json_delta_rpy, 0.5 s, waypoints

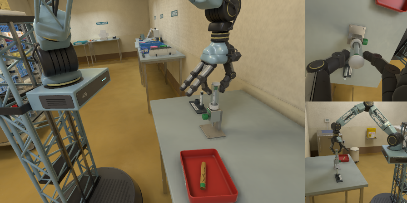R 700 1 204, 0 0 -100, -94 -35 0, 29, tips 0 -27 176, 30 125 157, 0 26 178, -30 124 157. Camera 564 -643 462, -16 89 -43, 99 14 -8

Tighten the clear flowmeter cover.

{"arm": {"position": {"x": 0.0, "y": -0.2, "z": -0.5}, "rotation": {"roll": 0.0, "pitch": 0.1, "yaw": -29.3}, "grip": 0.07, "thumb": {"thumb_x": 0.0, "thumb_y": 26.2, "thumb_z": -11.4}, "index": {"index_x": 0.0, "index_y": -11.8, "index_z": 9.4}, "middle": {"middle_x": 0.0, "middle_y": -40.8, "middle_z": -19.6}, "ring": {"ring_x": 0.0, "ring_y": -12.3, "ring_z": 9.6}}}
